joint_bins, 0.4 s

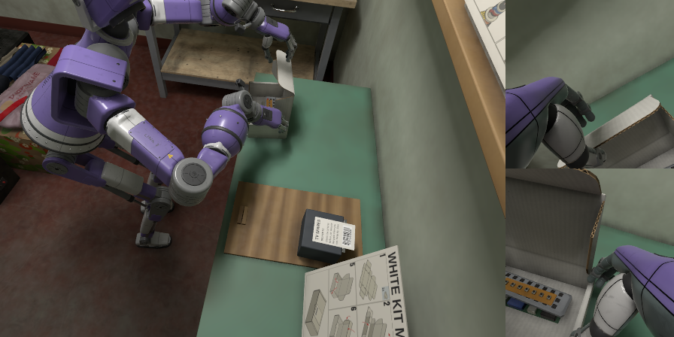R joints 98 46 -79 117 39 -63 92, 539 -54 843, 4 43 -90, 99 -12 -2, 72, tips 14 3 124, 21 90 126, 4 90 125, -13 92 122. L joints 104 28 -50 113 39 -101 53, 575 67 1018, 19 -1 -98, -98 8 -19, 41, tips 15 -19 124, 21 -75 125, 4 -75 126, -13 -76 121. Torso joints 340. Base. Camera 375 -833 1674, 9 58 -81, 99 -9 5

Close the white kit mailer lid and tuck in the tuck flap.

128 128 128 128 128 128 128 188 128 128 128 128 128 128 128 128 128 128 128 128 139 109 128 69 151 127 102 110 128 128 128 128 128 128 128 128 128 128 128 128 128 128 128 128
